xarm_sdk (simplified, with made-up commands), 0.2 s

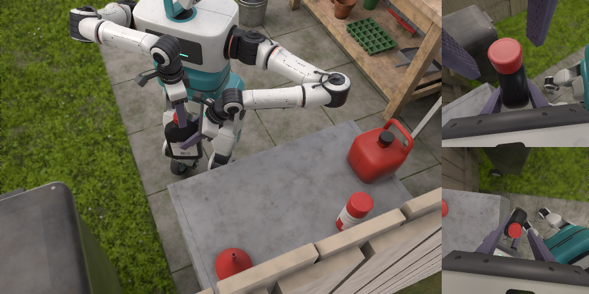R 356 116 239, 0 0 -100, -73 -68 0, 70. L 354 121 106, 21 -58 -78, -94 -35 1, 55. Camera 948 532 1121, -50 -23 -83, -39 92 -2
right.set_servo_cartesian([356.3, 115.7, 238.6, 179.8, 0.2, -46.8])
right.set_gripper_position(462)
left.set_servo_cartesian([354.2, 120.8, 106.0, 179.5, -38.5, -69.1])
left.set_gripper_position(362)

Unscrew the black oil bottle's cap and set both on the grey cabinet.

right.set_servo_cartesian([356.3, 115.6, 228.6, 179.9, 0.2, -46.9])
left.set_servo_cartesian([353.2, 120.9, 107.9, 179.6, -38.7, -69.2])
left.set_gripper_position(297)
